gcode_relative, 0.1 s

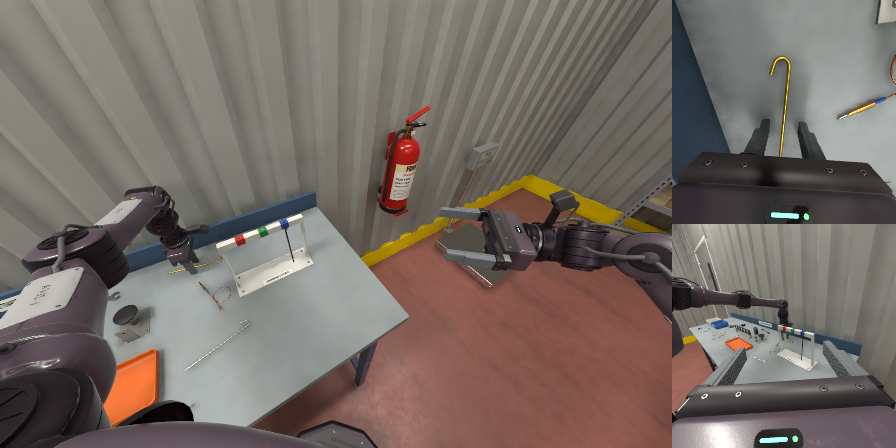R 485 -116 1198, 1 100 -7, 100 -1 -1, 110. L 475 619 862, 0 0 -100, -84 -54 0, 40. Base. Camera 136 21 1503, 71 18 -68, 24 -97 0

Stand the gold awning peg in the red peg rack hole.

T2 G91 G1 X0.0 Y0.0 Z0.0 A0.0 B0.0 C0.0 S0.0
